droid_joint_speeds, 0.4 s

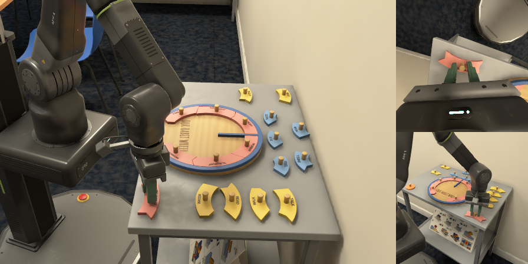R joints 17 33 104 0 43 120, 425 -182 26, 0 0 -100, -67 74 0, 25. Torso joints 361. Camera 747 -783 681, -27 77 -59, 94 34 2

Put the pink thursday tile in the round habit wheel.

[0.00, 0.01, -0.01, 0.00, 0.00, 0.00, 0.92, 0.000]
